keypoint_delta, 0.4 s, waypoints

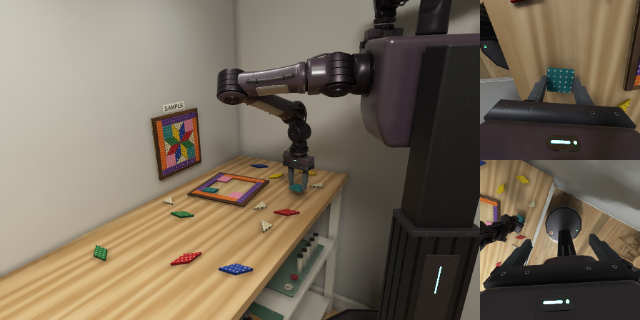R 480 56 1083, 0 100 0, 100 0 -7, 110. L 207 482 1064, 0 100 0, -72 0 69, 48. Base. Camera 528, -1 33 94, 100 4 0

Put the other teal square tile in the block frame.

R500500500 L366500571500500484501501516 B500500500
